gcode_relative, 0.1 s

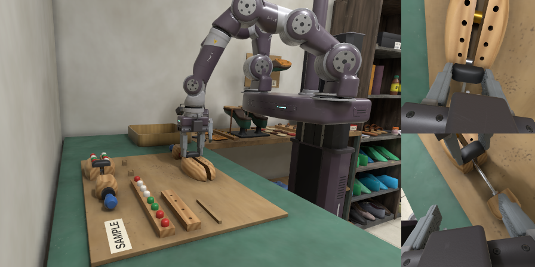R 363 -141 87, 25 59 -77, 92 -39 -1, 94. L 428 -38 65, 1 0 -100, 100 -4 1, 49. Base. Camera 778 733 298, -43 -88 -19, -90 44 3

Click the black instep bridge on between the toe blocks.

T2 G91 G1 X0.2 Y0.0 Z1.9 A0.0 B0.0 C0.0 S38.9
